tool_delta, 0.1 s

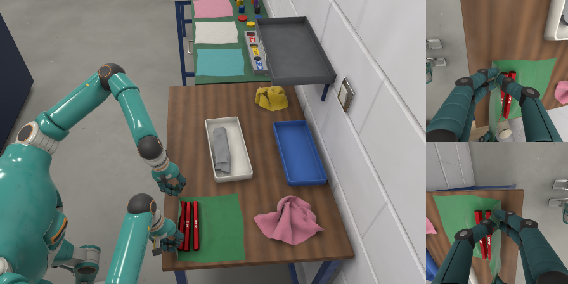R -130 979 468, 26 97 2, -96 26 -7, 0, tips 0 -6 146, 12 4 147, -12 6 148. L -135 973 668, 25 97 2, 97 -25 5, 0, tips 0 6 146, 12 -6 148, -12 -4 147. Base. Camera 1045, -1 74 68, 100 1 0

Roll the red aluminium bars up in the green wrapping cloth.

R500497499498500500500t500509496i500493496m500491496 L500502499501499500500t500490495i500509496m500507497 B500500500
